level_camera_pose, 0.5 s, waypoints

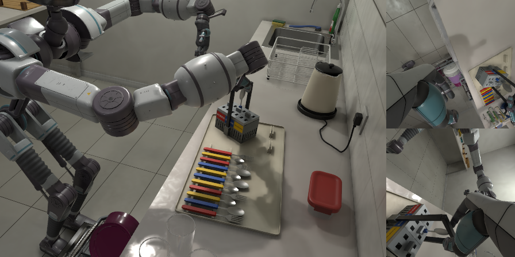R 229 582 1176, 49 76 42, -66 0 75, 12, tips 21 35 153, 23 83 154, 9 53 87. L 73 560 1510, -17 0 -99, -1 -100 0, 29, tips 22 -34 153, 30 -82 155, 6 -83 154. Base. Camera 1699, 4 56 83, 100 -7 0
R557646544549576542434500575012t500500500i500500500m500500500 L518640628483500401499400500029t500500500i500500500m500500500 B500500500

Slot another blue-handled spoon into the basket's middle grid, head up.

R551637533547581535445495584005t500505500i500494501m500501506 Li500501500
